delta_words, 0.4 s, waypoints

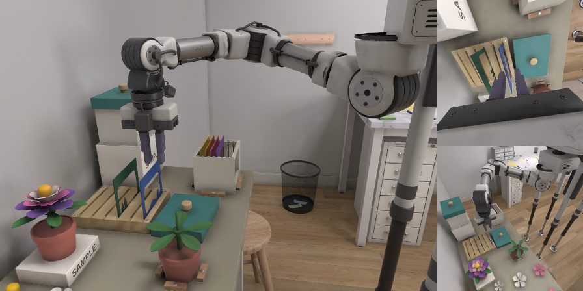R -150 287 680, 1 100 0, 99 -1 -17, 20. Base. Camera 433, -1 36 93, 100 3 0

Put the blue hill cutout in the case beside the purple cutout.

R left 11 near 5 tipaway 0 B500501500
